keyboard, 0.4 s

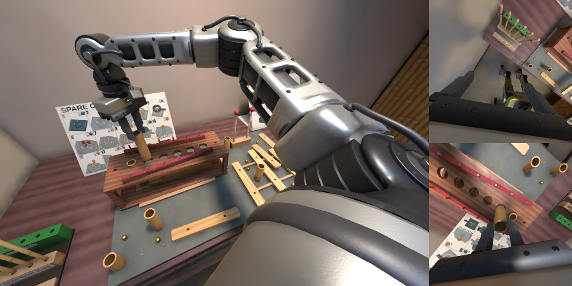R -239 256 353, 0 100 1, -37 1 -93, 29. L -440 67 -63, 0 100 0, 70 0 72, 110. Base. Head -46 40. Camera 521, 0 64 76, 100 0 0

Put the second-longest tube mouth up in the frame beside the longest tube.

R> f17 j1 x10
